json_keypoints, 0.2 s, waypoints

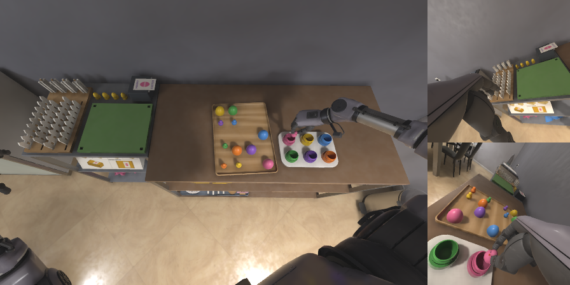R 340 -538 111, 0 0 -100, 71 71 0, 3, tips 15 33 125, 21 58 126, 5 44 68, -11 41 61, -27 38 56. L 594 426 366, 0 0 -100, -100 0 0, 96, tips 15 12 123, 26 -105 124, 5 -106 125, -16 -106 122, -40 -102 103. Camera 210 -28 851, 33 -19 -92, -49 -87 0
{"right": {"points": [339.8, -538.0, 230.8, 332.2, -546.3, 110.8, 348.2, -530.3, 110.8], "thumb": [14.8, 33.4, 124.7], "index": [21.4, 58.5, 126.4], "middle": [5.0, 43.6, 68.4], "ring": [-11.5, 41.0, 60.5], "little": [-27.3, 38.5, 55.5]}, "left": {"points": [593.7, 425.8, 485.7, 535.7, 425.8, 365.7, 651.7, 425.8, 365.7], "thumb": [15.0, 12.0, 123.1], "index": [25.9, -105.4, 124.4], "middle": [5.0, -106.2, 125.3], "ring": [-16.1, -106.3, 121.7], "little": [-39.7, -102.0, 103.2]}}

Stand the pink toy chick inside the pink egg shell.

{"right": {"points": [340.1, -537.6, 187.8, 332.5, -545.7, 67.8, 348.0, -530.2, 67.8], "thumb": [14.8, 34.4, 124.7], "index": [21.4, 57.5, 126.4], "middle": [5.0, 43.6, 68.3], "ring": [-11.4, 41.0, 60.5], "little": [-27.1, 38.6, 55.5]}, "left": {"points": [593.9, 425.3, 485.6, 535.9, 425.3, 365.6, 651.9, 425.3, 365.6]}}
